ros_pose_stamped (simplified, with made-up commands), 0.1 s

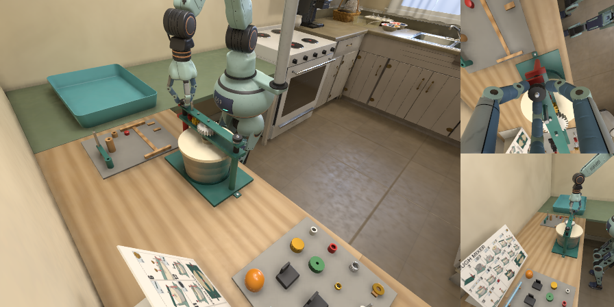R 408 149 245, 1 0 -100, -65 76 0, 32, tips 0 -23 147, 21 12 147, -21 12 147. Base. Camera 828 817 661, -55 -53 -64, -74 67 7
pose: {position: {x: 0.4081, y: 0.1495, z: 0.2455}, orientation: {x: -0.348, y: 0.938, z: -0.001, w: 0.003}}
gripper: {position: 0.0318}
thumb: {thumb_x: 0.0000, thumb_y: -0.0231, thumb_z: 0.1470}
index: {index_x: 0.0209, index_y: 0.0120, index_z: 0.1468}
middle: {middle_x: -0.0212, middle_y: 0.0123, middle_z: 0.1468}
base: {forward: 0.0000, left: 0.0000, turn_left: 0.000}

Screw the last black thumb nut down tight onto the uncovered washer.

pose: {position: {x: 0.4082, y: 0.1496, z: 0.2453}, orientation: {x: -0.343, y: 0.939, z: -0.001, w: 0.002}}
gripper: {position: 0.0234}
thumb: {thumb_x: 0.0000, thumb_y: -0.0197, thumb_z: 0.1469}
index: {index_x: 0.0159, index_y: 0.0095, index_z: 0.1468}
middle: {middle_x: -0.0167, middle_y: 0.0098, middle_z: 0.1467}
base: {forward: 0.0002, left: -0.0001, turn_left: 0.000}
